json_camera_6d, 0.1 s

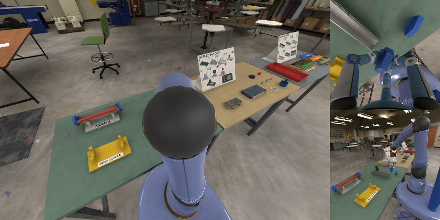R 27 90 661, -6 68 73, 64 58 -49, 14, tips 0 -21 145, 4 11 140, -6 10 141. Base. Camera 1528, 0 -69 -72
{"arm": {"position": [0.027, 0.090, 0.661], "rotation": [0.763, -0.444, 0.470, 0.644, 0.585, -0.494], "gripper": 0.014, "thumb": [0.000, -0.021, 0.145], "index": [0.004, 0.011, 0.140], "middle": [-0.006, 0.010, 0.141]}, "base": [0.000, 0.000, 0.000]}

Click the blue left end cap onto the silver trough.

{"arm": {"position": [0.001, 0.113, 0.660], "rotation": [0.866, -0.320, 0.386, 0.496, 0.656, -0.569], "gripper": 0.027, "thumb": [0.000, 0.014, 0.120], "index": [-0.022, -0.012, 0.112], "middle": [0.022, -0.013, 0.111]}, "base": [0.000, 0.000, 0.000]}
